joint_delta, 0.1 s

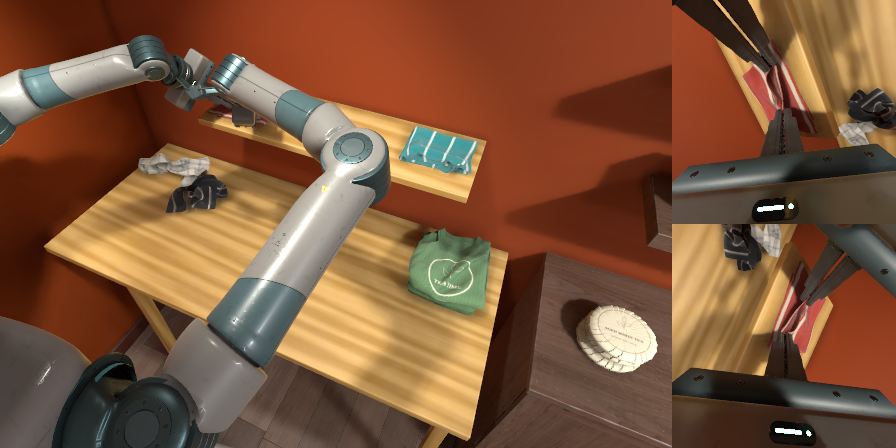R joints 108 26 -98 87 -107 62 -33, 826 -78 394, 66 17 -73, 72 12 68, 3. L joints 101 18 -88 74 72 -62 -59, 862 10 393, 64 -26 -72, -61 41 -68, 3. Torso joints 740. Base. Camera -31 -462 983, 66 13 -74, 21 -98 2

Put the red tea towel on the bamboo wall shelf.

R500501500501501501500513 L501500500500501499500513 B500500500
